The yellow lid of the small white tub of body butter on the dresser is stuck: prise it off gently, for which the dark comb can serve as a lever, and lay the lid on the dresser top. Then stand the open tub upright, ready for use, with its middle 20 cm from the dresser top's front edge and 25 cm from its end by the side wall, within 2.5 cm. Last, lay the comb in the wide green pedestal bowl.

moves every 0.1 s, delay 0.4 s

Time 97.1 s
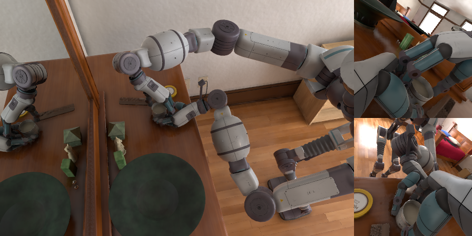C555 R482732424500600500587500451069t522513653i530603654m506603654e549692488 L482741422418542539542497591035t522481653i523407655m509444579e582768334

Ri500495500m500495500
Ri500501500m500495500
Rt500504500i500499500m500499500
Rt501513499i500494499m500497499 L500501500
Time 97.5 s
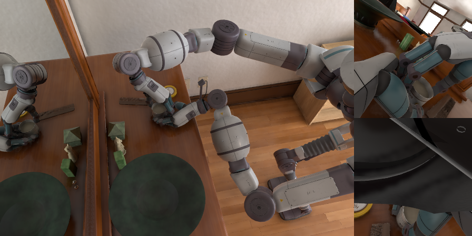C555 R482732424500600500587500451059t521517653i530596654m506597655e549692488 L482741422418542539542497591035t522481653i523407655m509444579e581768334

Rt501520498i500488498m500495498
Rt501521497i500486498m500492498
Rt501522497i500485498m500491498
hold
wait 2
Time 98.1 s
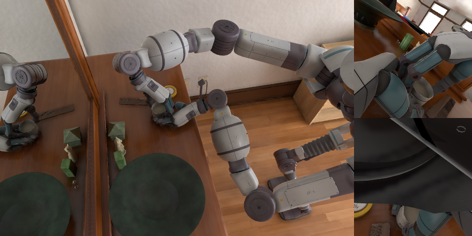C555 R482732424500600500587500451055t521518653i530594654m505593654e549692488 L482741422418542539542497591035t522481653i523407655m509444579e581768334

Lt502479497i502520497
Lt500499500i500501500
Lt500501500i500499500
hold
Lt500500499i500499500
hold
Lt500504500i500495500m500500501
Lt500507500i499491500m500501506
Lt499509500i498486499m500502509
Lt499508500i497482499m500502509
Lt499507500i497481498m500500507
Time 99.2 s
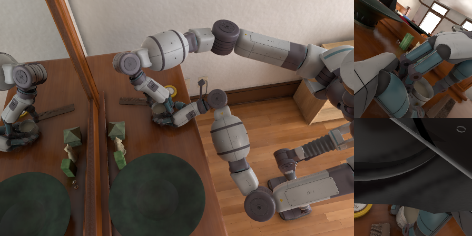C555 R482732424500600500587500451055t521518653i530594654m505593654e549692488 L482741422418542539542497591039t522484653i523404655m509444579e581768334

Li497485498m500500505
Li497490498
Li497495499
Li498499500
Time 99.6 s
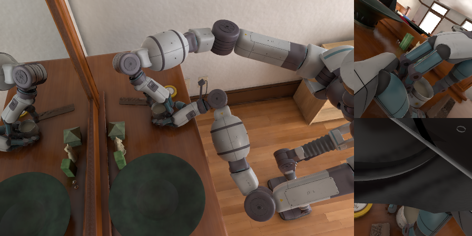C555 R482732424500600500587500451055t521518653i530594654m505593654e549692488 L482741423418542539542497591055t521493653i522389654m509446589e581768335

Li498501501
Li498503501
Li498504501
Li498505500
Li499506500
Li499507500
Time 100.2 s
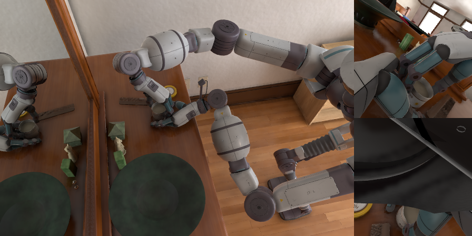C555 R482732424500600500587500451055t521518653i530594654m505593654e549692488 L482741422418542539542498591063t521497653i521380654m509446592e581768334

Li499507500
hold
Li498505500
hold
Li498504501
R499494502500501500500 L507497497
R498482504500502500500 L522490491e504502489
R495477510500506500500 L534483483501501499500e506502480
R492482519500512500500 L539479477501503500500i501499500e508502472
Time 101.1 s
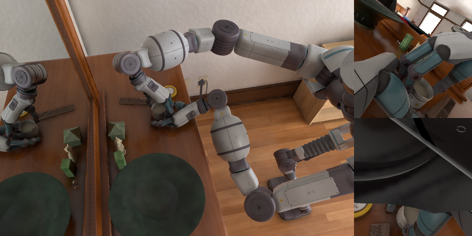C555 R482732424500600500587500451055t521518653i530594654m505593654e549692488 L482741422418542539542498591060t521497653i521386654m509446592e581768334

R488492528500517500500 L538480471500507500500e512502462
R486498531500518500500 L536481466499510500500e517502452
R485501531500518500500 L535481462499513500500i501499500e522500446
R486500530500518501500 L537480461499514500500e525499444
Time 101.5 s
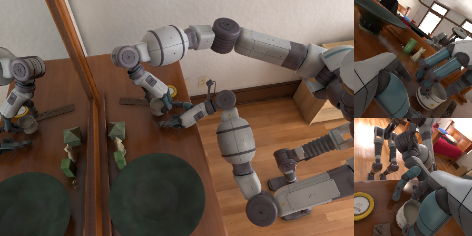C555 R480725428500600500582500443055t521518653i530594654m505593654e550689489 L494735416419542541543497590058t521497653i520390655m509446592e584769327

R487499530500518501500 L538479461499514500500e528497444
R488499530500517501500 L537480461499514501500e532495444
R487500531500518500500 L536480461500514501500e535492444
R486501530500518500500 L536480461500514500500e538490444
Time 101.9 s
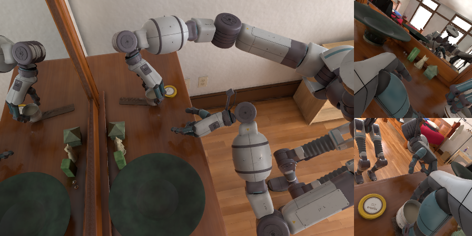C555 R474725441500600500565500424055t521518653i530594654m505593654e553689498 L509727402426542553558498582059t521496653i521388655m509446592e592769306

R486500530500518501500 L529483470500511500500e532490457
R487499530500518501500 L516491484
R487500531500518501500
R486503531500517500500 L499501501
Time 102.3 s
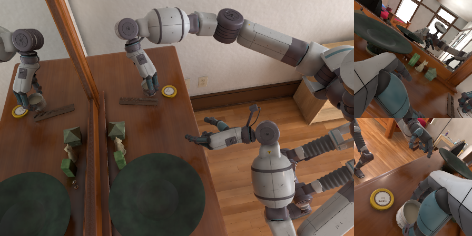C555 R468726454501600500543500410055t521518653i530594654m505593654e556690505 L524719387437542566572499569059t521496653i521388655m509446592e605766283

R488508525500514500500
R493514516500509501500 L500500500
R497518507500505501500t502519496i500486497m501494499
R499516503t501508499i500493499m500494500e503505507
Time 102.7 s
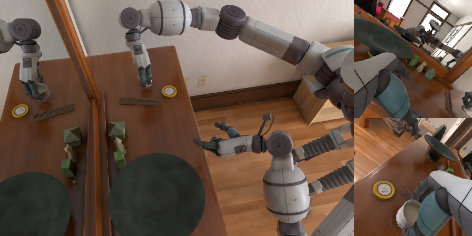C555 R463726466500600500519500402055t521518653i530594654m505593654e559691512 L529717383440542568575500566059t521496653i521388655m509446592e610765278

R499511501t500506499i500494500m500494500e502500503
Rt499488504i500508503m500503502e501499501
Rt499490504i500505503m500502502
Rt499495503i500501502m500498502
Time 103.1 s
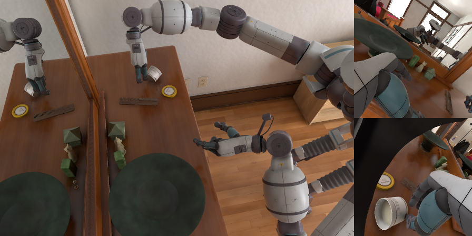C555 R461732471500600500509500400017t523542649i530577651m506582652e561694516 L529717383440542568575500566059t521496653i521388655m509446592e610765278

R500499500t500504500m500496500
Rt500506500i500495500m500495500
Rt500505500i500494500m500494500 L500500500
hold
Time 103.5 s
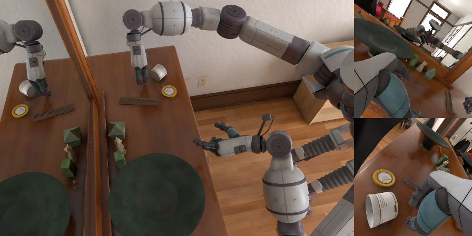C555 R461733470500600500509500400027t522534653i530581655m506582655e561693516 L529717383440542568575500566059t521496653i521388655m509446592e609765278

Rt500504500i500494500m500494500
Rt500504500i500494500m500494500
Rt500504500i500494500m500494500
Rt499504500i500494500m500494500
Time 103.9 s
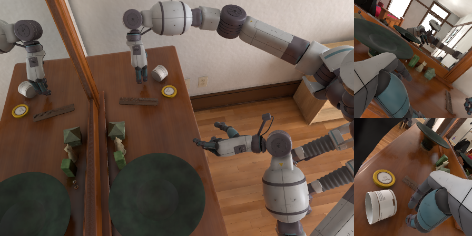C555 R461733471500600500509500400013t522541653i530574655m506575655e561693516 L529717383440542568575500566059t521496653i521388655m509446592e609765278

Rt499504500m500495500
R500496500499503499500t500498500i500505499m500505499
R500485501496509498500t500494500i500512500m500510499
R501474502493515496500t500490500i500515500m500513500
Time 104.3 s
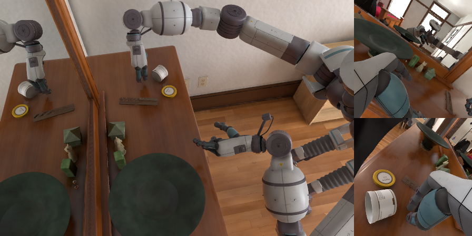C555 R461733471500600500510500400002t522545653i530567655m506568655e561693516 L528717383440542568575500566059t521496653i521388655m509446592e609765278

R502471503491517496500t500489500i500513500m500512500
R503474504491517496500t500488500i500511500m500511501
R504480505491517496500t500488500i500510500m500511500e516498525
R505484506491518495500t500488500i500511500m500511500e519500528
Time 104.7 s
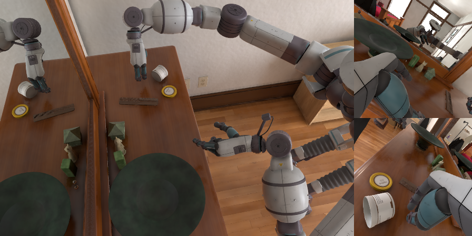C555 R461727471503600495498495400014t521541653i530576655m506575654e562692519 L528717383441542569575500566059t521496653i521388655m509446592e609765278

R507488507491518496500t500488500i500511500m500511500e521502529
R509491508491517496500t500489500i500511500m500511500e524505531
R510494509491517496500t500489500i500511500m500511500e527506532
R511497509491518496500t500489500i500511500m500511500e528506532
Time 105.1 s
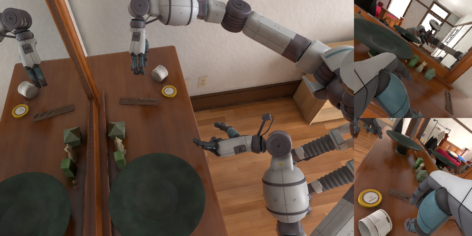C555 R463718472506598482473484405042t521527653i530590655m506590654e569692528 L528717383441542569575500566059t521496653i521388655m509446592e610765278

R511498510491518496500t500488500i500511500m500511500
R512499510491517496500t500488500i500511500m500511500
R512499510491517496500m500508500
R512501509491517495500
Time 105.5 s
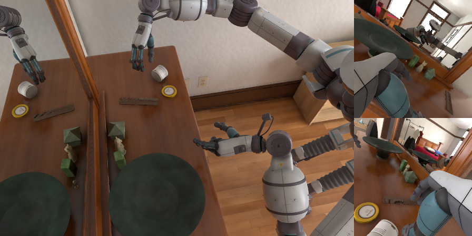C555 R467715474506595468449476418070t521513653i530604655m506604655e580694541 L528717383441542569575500566059t521496653i521388655m509446592e609765278

R513500509491517495500
R513500509491517496500
R513500510491517496500
R513500510491517496500
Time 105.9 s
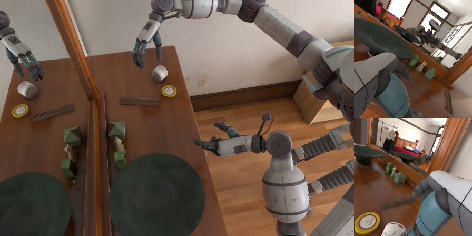C555 R471715478502590456429471437093t521501653i530615655m506615655e592697552 L528717383441542569575500566059t521496653i521388655m509446592e609765278

R512500509491518496500
R513500509492518496500
R513501509492517495500
R513500509492517495500
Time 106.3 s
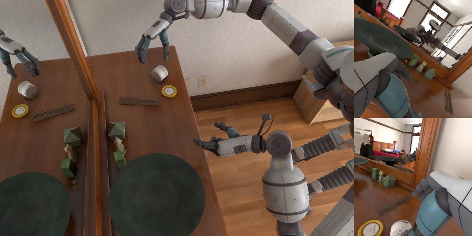C555 R476714481496583445414469460093t521501653i530615655m506615655e605700561 L528717383441542569575500566059t521496653i521388655m509446592e609765278

R513500508491517496500
R513501508491517496500
R513502508492517495500
R512501507492517495500
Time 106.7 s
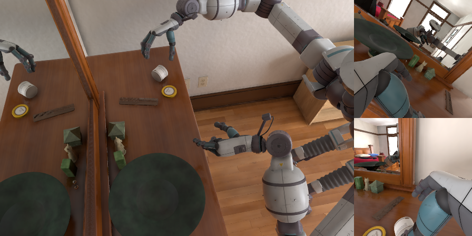C555 R481714485486577438405472487093t521501653i530615655m506615655e616702567 L528717383441542569575500566059t521496653i521388655m509446592e609765278

R511502506492517495500
R511503506491518496500
R510504506491518496500
R508506504491517495500
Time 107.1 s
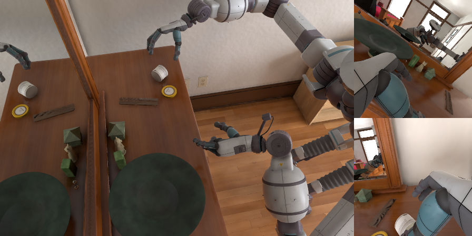C555 R486714488474570434403478514093t521501653i530615655m506615655e626705571 L528717383441542569575500566059t521496653i521388655m509446592e609765278

R505510501492517495500
R503513499492517495500
R501516497492518495500
R500515497493515496500
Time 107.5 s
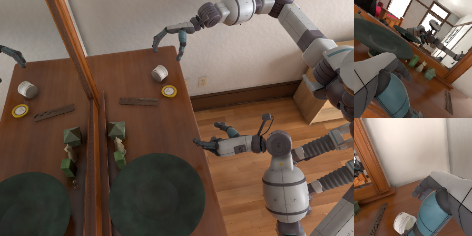C555 R490715490462564433409487540093t521501653i530615655m506615655e633707573 L529717383440542568575500566059t521496653i521388655m509446592e609765278

R499509497496508498500
hold
R500500500
hold
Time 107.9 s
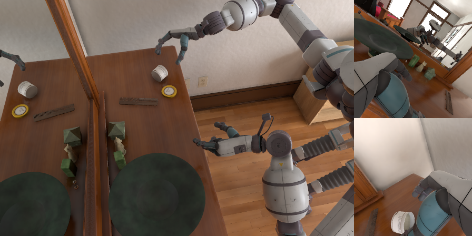C555 R490721489450559437421499561093t521501653i530615655m506615655e632708573 L528717383440542568575500566059t521496653i521388655m509446592e609765278

R497504497t500502500i500498500m500497500
R489513491t500505500i500496500m500495500
R483521485500499500500i500496500
R481523483t501506500i500497500m500498500e478494493 Le500500500
R483520483500499500500t501500500i500501500
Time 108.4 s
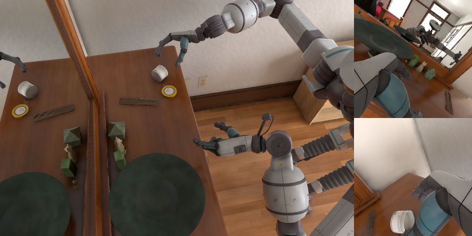C555 R490722489449558437422500563093t521501653i530615655m506615655e631707572 L529717383440542568575500566059t521496653i521388655m509446592e609765278

R485516484t500499500i500499500
R489515486t500499500
R494508491i500499500
hold
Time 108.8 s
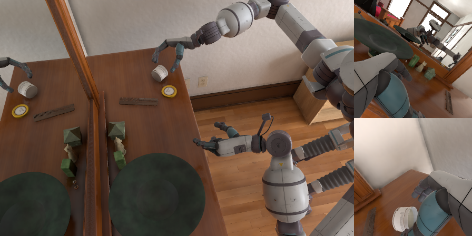C555 R483730483450559436421500562083t521507653i530611655m506610655e623705570 L528717383440542568575500566059t521496653i521388655m509446592e609765278

hold
Rt500502500i500498500m500497500
Rt500504500i500496500m500495500
Rt500504500i500496500m500495500
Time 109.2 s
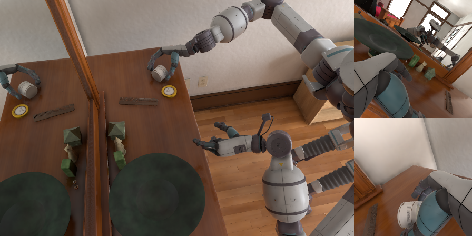C555 R479734478450559436421500562084t522506653i530610655m506610655e618705568 L528717383440542568575500566059t521496653i521388655m509446592e609765278

Rt500504500i500496500m500495500
Rt500504500i500496500m500495500
Rt500504500i500496500m500495500
Rt500504500i500495500m500495500
